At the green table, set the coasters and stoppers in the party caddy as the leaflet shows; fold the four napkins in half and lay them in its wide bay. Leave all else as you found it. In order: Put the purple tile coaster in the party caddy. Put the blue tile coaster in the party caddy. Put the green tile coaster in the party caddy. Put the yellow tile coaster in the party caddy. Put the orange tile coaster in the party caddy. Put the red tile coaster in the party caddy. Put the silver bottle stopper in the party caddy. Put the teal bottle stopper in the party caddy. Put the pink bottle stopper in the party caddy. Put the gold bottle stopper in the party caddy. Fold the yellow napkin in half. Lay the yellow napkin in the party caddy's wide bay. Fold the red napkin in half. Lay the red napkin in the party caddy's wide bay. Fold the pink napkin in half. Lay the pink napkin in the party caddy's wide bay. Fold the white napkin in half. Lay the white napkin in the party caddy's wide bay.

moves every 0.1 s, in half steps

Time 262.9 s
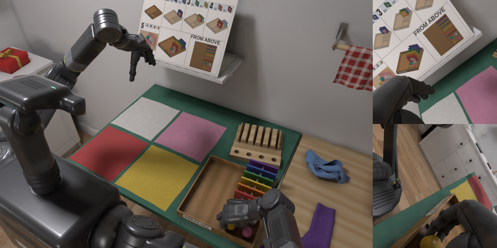C543 R530729373498597526401495513022t514528624i524565626m506564625r490543556l478542551e543661290 L458636468500600500448500414096t515512623i521394624m504394625r487393622l472396602e386639458

hold
Rt501511497i499494498m500495498
Rt501500500i500499500m500499500
R496498498t500499500i500501500m500501500
Rt500499500i500502500m500502500
Rt500499500i500502500m500502500
Rt500498500i500503500m500503500
Rt500496500i500505500m500505500r500498504l500500502
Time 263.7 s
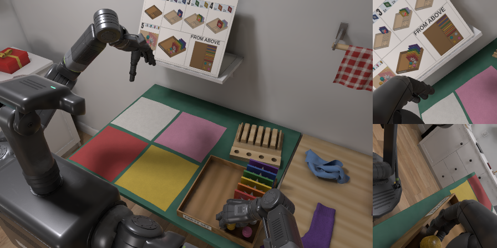C543 R530729373498597526401495513028t514525624i524568626m506567625r490543556l478542551e543661290 L458636468500600500448500414096t515512623i521394624m504394625r487393622l472396602e386639458

Rt501497500r500499503l500499503
Rt501499500i500502499r500498507l501498506
Rr500500504
Rr500500504l500500503
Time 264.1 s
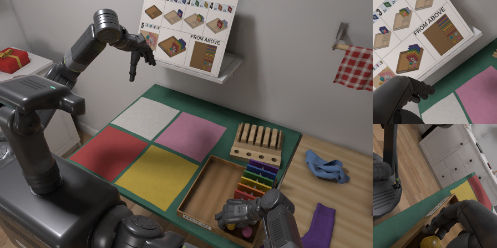C543 R530729373498597525401495513034t515522624i524571625m506571625r490541562l479540556e543661290 L458636468500600500448500414096t515512623i521394624m504394625r487393622l472396602e386639458

Rr500500502l500500502
Rr500500502l500500502
Rl501499502
Rr500499501
R497496501r500499501
R497492501r500499501
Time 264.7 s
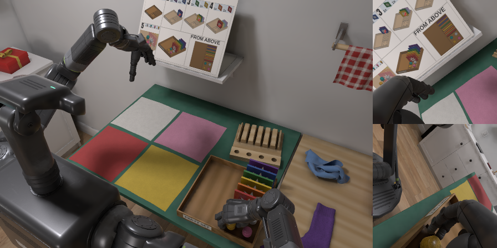C543 R530729373498597525401495513034t515522624i524571625m506571625r490540565l479539559e543661290 L458636468500600500448500414096t515512623i521394624m504394625r487393622l472396602e386639458

R498484499
R498476499
R500472500t500503500i499500500m500499500
R502470501503500499500t501507499i499498500m500497499r500500499l500500499
